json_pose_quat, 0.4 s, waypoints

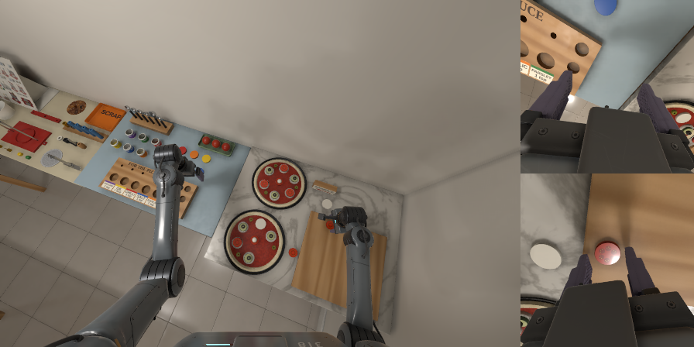R 330 -328 885, 0 0 -100, -100 -5 0, 49. L 510 303 1007, 0 0 -100, 0 -100 0, 94. Base. Head 0 68. Camera 217 0 1783, 37 0 -93, 0 -100 0
{"right": {"position": [0.330, -0.328, 0.885], "rotation": [0.001, 0.726, -0.688, 0.000], "gripper": 0.049}, "left": {"position": [0.510, 0.303, 1.007], "rotation": [0.000, -1.000, 0.000, 0.000], "gripper": 0.094}, "base": [0.000, 0.000, 0.000], "head": [0.000, 1.188]}

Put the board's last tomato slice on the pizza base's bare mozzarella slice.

{"right": {"position": [0.330, -0.328, 0.867], "rotation": [-0.002, 0.728, -0.685, -0.003], "gripper": 0.038}, "left": {"position": [0.509, 0.303, 1.006]}, "head": [-0.002, 1.175]}
